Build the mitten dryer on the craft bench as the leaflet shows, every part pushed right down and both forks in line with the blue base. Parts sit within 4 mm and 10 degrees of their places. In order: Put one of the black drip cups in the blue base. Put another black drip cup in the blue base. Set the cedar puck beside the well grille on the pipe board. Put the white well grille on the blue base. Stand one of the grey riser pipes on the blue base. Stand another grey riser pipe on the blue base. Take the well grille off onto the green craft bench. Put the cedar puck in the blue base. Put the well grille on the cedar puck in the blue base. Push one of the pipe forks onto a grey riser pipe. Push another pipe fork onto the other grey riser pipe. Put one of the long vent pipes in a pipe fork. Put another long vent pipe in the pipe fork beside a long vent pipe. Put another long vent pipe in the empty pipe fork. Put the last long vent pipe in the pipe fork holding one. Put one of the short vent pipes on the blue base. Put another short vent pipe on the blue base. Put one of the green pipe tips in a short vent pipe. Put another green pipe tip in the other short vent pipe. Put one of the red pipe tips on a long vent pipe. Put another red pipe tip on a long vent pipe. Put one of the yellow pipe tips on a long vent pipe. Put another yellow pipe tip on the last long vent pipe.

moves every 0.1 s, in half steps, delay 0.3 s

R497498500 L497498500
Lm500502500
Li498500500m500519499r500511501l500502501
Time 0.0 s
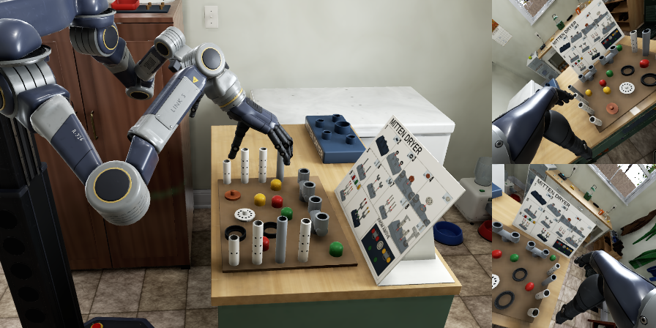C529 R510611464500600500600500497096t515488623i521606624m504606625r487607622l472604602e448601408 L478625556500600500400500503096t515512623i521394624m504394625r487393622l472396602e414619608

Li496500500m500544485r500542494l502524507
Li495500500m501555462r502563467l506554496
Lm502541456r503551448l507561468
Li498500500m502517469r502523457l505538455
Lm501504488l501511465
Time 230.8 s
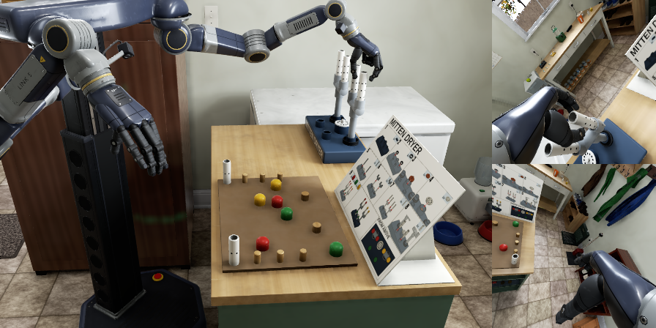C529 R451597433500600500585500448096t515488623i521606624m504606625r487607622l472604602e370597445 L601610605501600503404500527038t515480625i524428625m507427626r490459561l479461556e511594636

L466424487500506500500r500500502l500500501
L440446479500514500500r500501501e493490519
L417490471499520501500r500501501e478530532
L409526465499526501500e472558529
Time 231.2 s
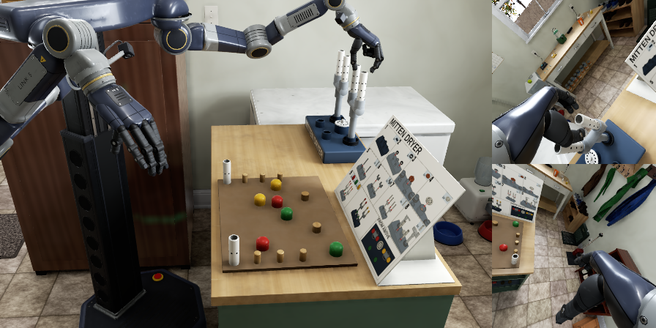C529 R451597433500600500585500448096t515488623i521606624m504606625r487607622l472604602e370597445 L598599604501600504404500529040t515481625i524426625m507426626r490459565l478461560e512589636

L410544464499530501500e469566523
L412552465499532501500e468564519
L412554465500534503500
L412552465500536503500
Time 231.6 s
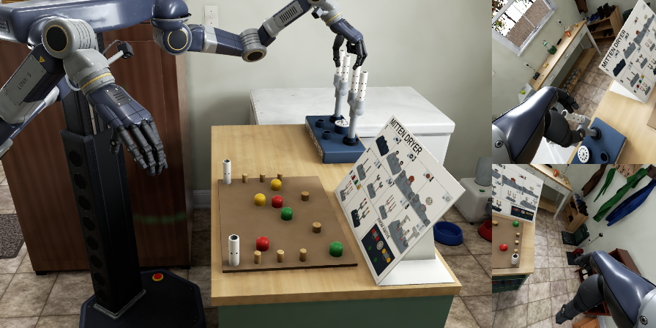C529 R451597433500600500585500448096t515488623i521606624m504606625r487607622l472604602e371597445 L580601596502600503411501546040t515481625i524426625m507426626r490460566l478461560e506598643

L413550467497538503500
L417550468497538503500
L420548468499536501500
L420548468500536503500e466544501
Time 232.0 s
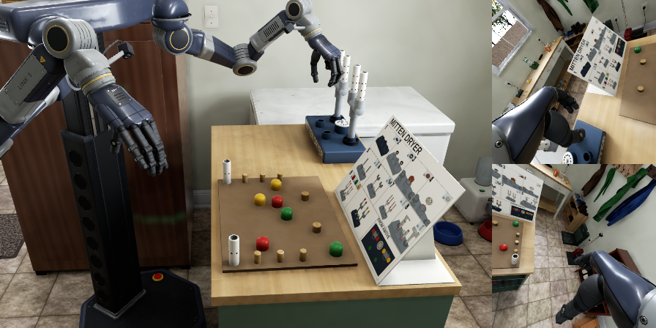C529 R451597433500600500585500448096t515488623i521606624m504606625r487607622l472604602e371597445 L561612589502600502427500568040t515481625i524426625m507426626r490460566l478461560e499612645

L422546469500536503500e466540501
L423546471499536501500
L423546471499536501500
L422546469499536501500
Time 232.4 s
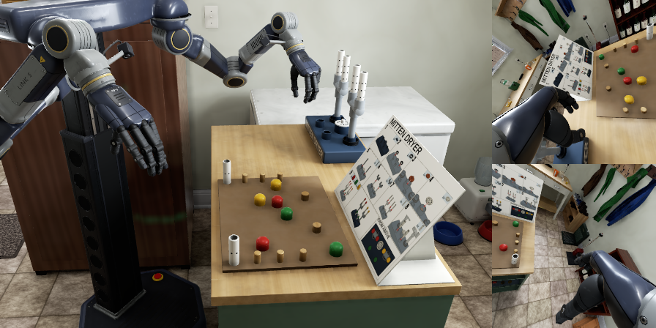C529 R451597433500600500585500448096t515488623i521606624m504606625r487607622l472604602e371597445 L544623582502600501448500585040t515481625i524426625m507426626r490460566l478461560e491622645

L419546469500536503500
L417548468500536503500
L416550466499536501500e456536485
L413550467500534500500
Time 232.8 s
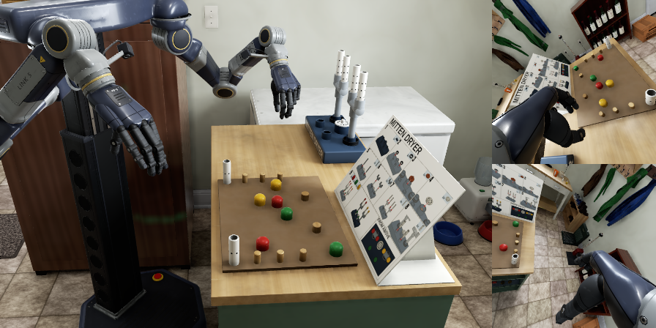C529 R451597433500600500585500448096t515488623i521606624m504606625r487607622l472604602e371597445 L527634575502600501473500596040t515481625i524426625m507426626r490460566l478461560e482632643

L414550468500532500500
L414550468500530503500
L417548468500526503500
L429542473499520501500
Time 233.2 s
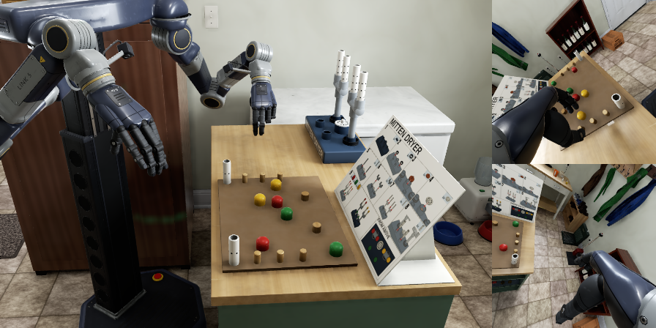C529 R451597433500600500585500448096t515488623i521606624m504606625r487607622l472604602e371597445 L508645567502600500499500600040t515481625i524426625m507426626r490460566l478461560e471641638

L444532480500514500500
L462522488500510500500e470512488
L474514492e481504493
L484508496499502501500e487504493
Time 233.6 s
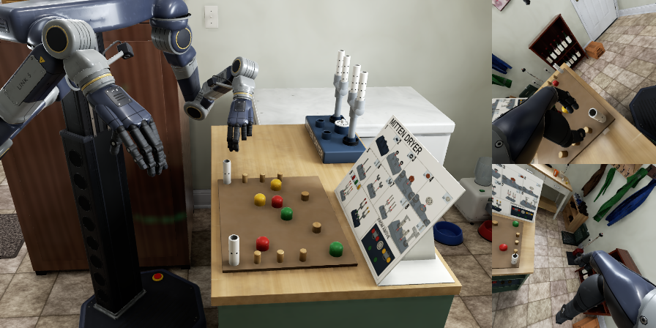C529 R451597433500600500585500448096t515488623i521606624m504606625r487607622l472604602e371597445 L492654561501600500515500599040t515481625i524426625m507426626r490460566l478461560e458648631

L490504499500502500500e493502493
L494502500
hold
hold
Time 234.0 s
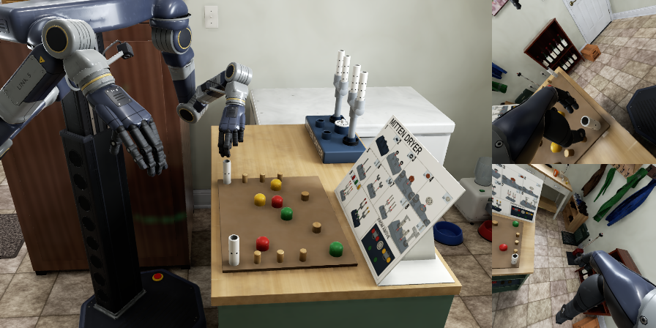C529 R451597433500600500585500448096t515488623i521606624m504606625r487607622l472604602e371597445 L489656560500600500518500598040t515481625i524426625m507426626r490460566l478461560e454649630

L499500504
hold
L499504501t500497499i500501500m500502499
L499518501t500498500i500502500
L499532501e483498512
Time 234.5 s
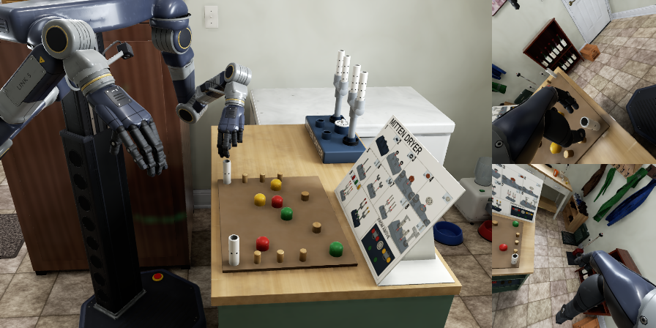C529 R451597433500600500585500448096t515488623i521606624m504606625r487607622l472604602e371597445 L488657559501600500518500598040t515481625i524426625m507426626r490460566l478461560e454649630

L497538500e491488533
L497536503e498484540
L497528503e502486532
L497520503499500501500e503488523
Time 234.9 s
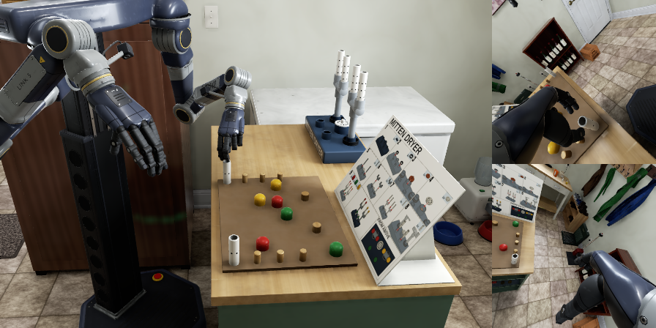C529 R451597433500600500585500448096t515488623i521606624m504606625r487607622l472604602e371597445 L488662559501600500518500598036t515479625i524427625m507428625r490460566l478461560e451649633

L497510503
hold
hold
hold
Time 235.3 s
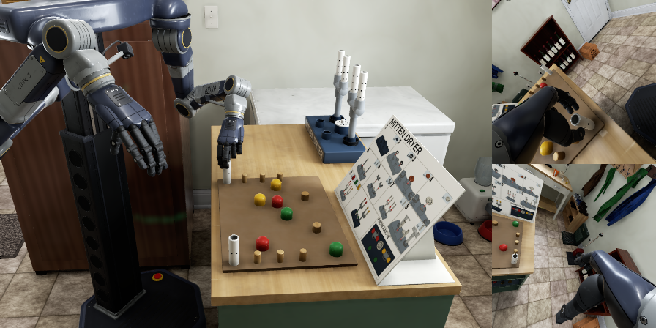C529 R451597433500600500585500448096t515488623i521606624m504606625r487607622l472604602e371597445 L488667559500600500518500598036t515479625i524428625m507428625r490460566l478461560e451646638

L500500503
Lt500494499i500505500m500504500
Le507496507
L499502501i500505500m500504501
Lt500497500i500505500m500504500e509494508
Lt500497500i500505500m500505500
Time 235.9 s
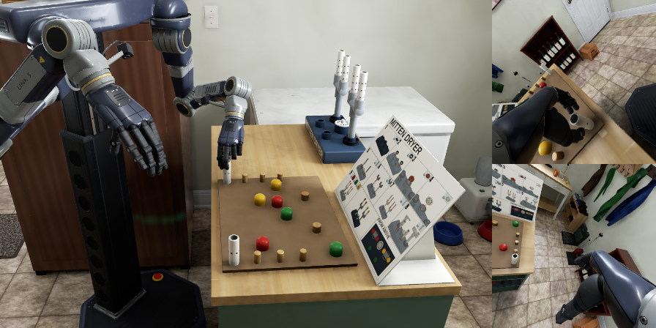C529 R451597433500600500585500448096t515488623i521606624m504606625r487607622l472604602e371597445 L488667559500600500518500598031t515476624i524430625m507430625r490460566l478461560e451646639

Li500506500m500505500
Lt500497500i500506500m500505500
Lt500501500i500506500m499500500
Lt500496499i499502499m500502499
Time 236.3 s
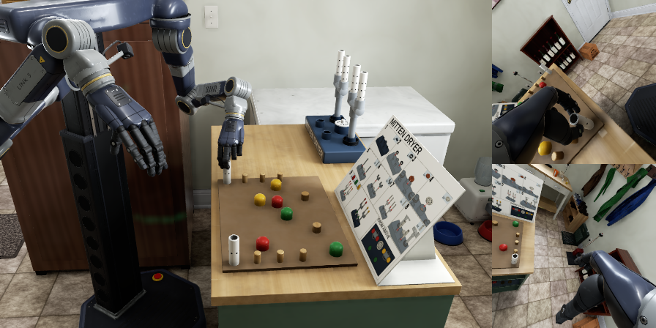C529 R451597433500600500585500448096t515488623i521606624m504606625r487607622l472604602e371597445 L488668559500600500518500598021t515472624i524436626m507435625r490460566l478461560e452645640

L500496503t501490497i499503498m500504498r500500498l501499498
L500482503t501486497i499504498m500506498r500500497e520492508
L499472501t501490498i499504499m500504499l501500497e531486516
L497482503i499505499m500505498r500500497l500500497e523490511
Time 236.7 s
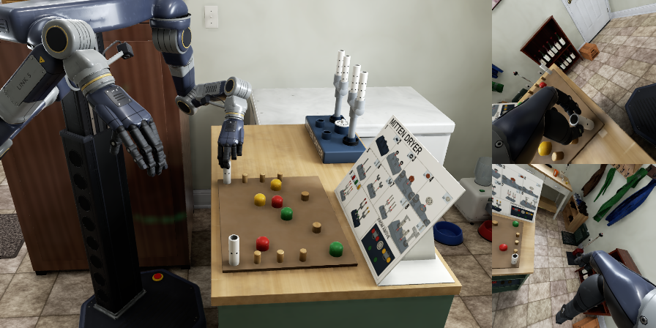C529 R451597433500600500585500448096t515488623i521606624m504606625r487607622l472604602e371597445 L488668559500600500518500598019t515472624i524439626m506437625r490460566l478461560e452645640

Lr500500497
L499498501t501490498i499506498r500500497l500500498
Lt501490497r500500497l501499498
Lt501489497m499505498l501499498
